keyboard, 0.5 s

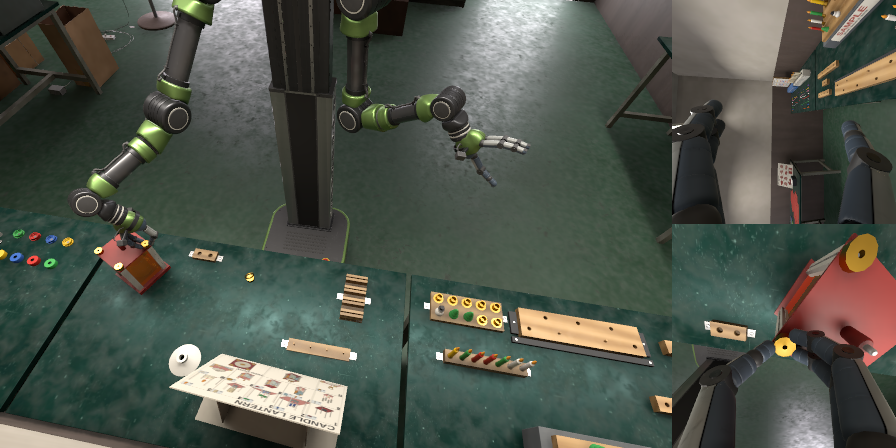R -613 990 619, -2 100 1, -99 -1 -13, 16, tips 0 -18 145, 12 14 147, -12 15 147. L 486 664 679, 78 14 -61, -11 99 9, 126, tips 0 75 145, 12 -74 147, -12 -74 147. Base. Camera 1176, 2 81 58, 100 -3 0

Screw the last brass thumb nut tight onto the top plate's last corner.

R> a1 s2 e50 x15
